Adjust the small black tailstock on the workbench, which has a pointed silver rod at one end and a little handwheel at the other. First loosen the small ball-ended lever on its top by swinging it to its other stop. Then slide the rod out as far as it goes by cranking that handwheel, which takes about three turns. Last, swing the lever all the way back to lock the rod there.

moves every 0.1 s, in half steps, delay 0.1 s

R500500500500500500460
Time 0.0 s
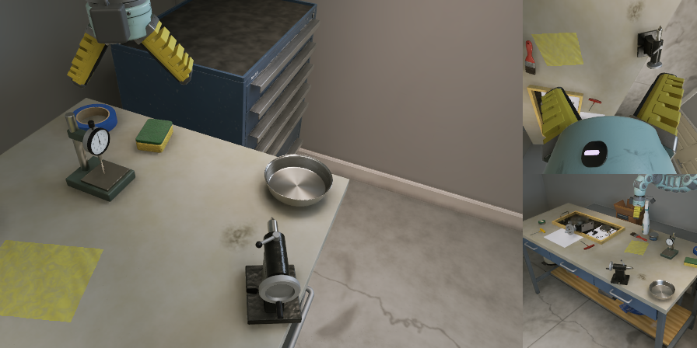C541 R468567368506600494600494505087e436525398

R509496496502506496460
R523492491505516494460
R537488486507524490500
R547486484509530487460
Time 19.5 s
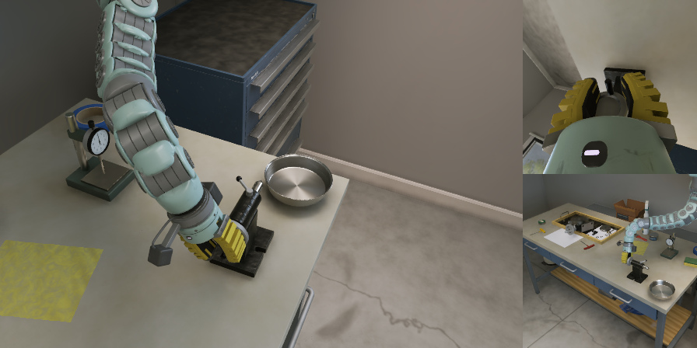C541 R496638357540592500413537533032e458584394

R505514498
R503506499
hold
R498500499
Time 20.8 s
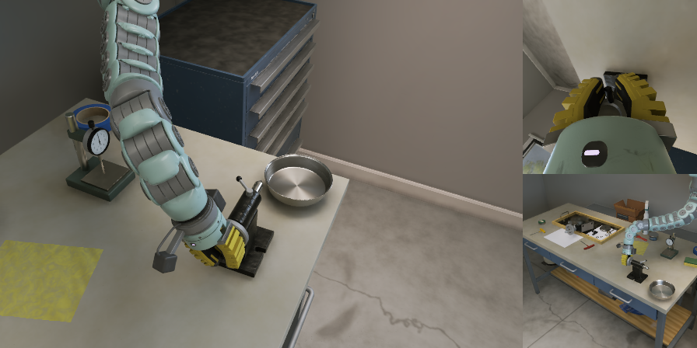C541 R496640357539592500413537533016e459585394

R476516508
R468506510500500500500
R467492512
R477480509
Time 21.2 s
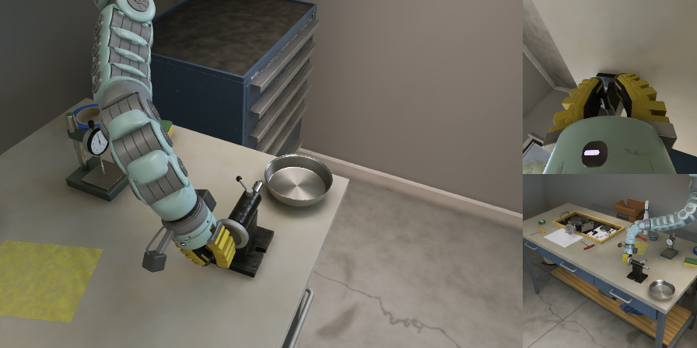C541 R491641359540592499413538533016e452588396

R488476505
R500478500
R511478497
R514474494
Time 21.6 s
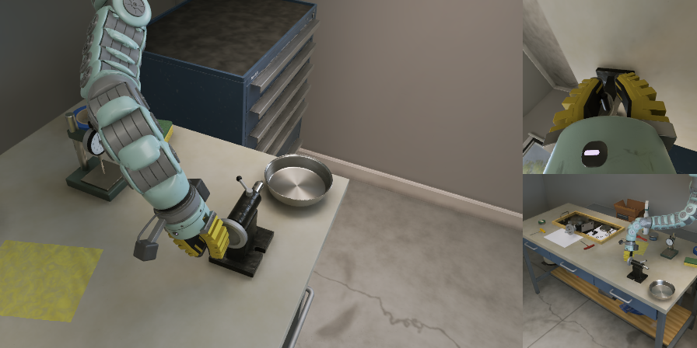C541 R491636359539592499413537533016e451586396

R514466496
R508460497
R514452496
R525458491
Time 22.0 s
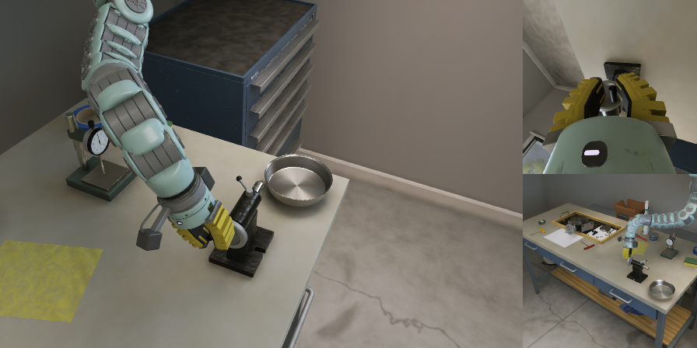C541 R493627358539592499413537533017e452581394

R537472486
R548492482
R551512484
R539524491
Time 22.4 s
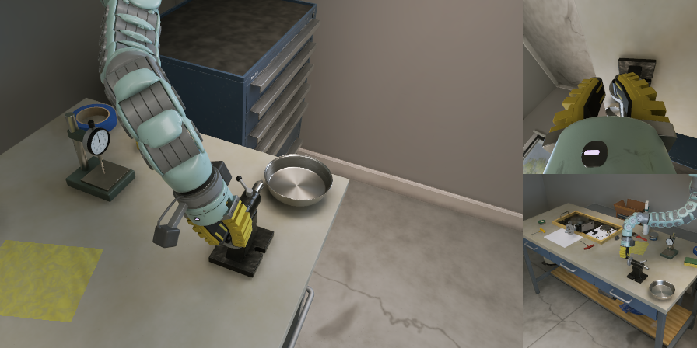C541 R501625355539592500413537533017e463575392

R520528497
R492528503
R475526509
R464530513
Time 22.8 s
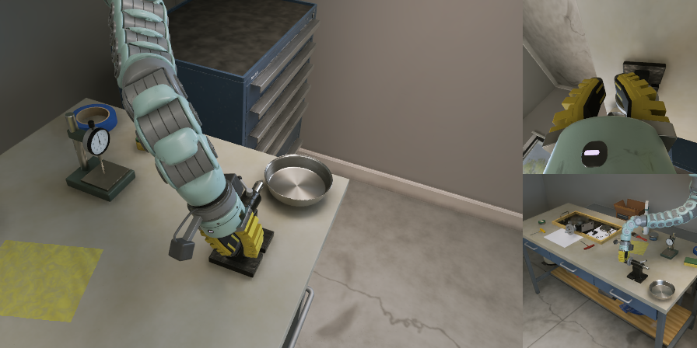C541 R502631355539592500413537533016e464578392

R468536513
R476542508
R479550509
R482540509
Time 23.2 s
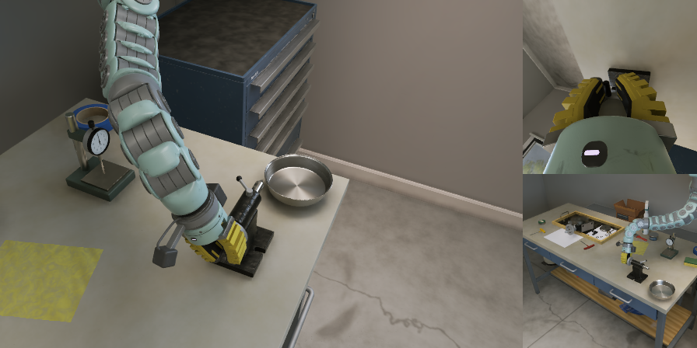C541 R496639357540592499413538533016e458585394

R479526509
R471504507
R468488510
R478476507
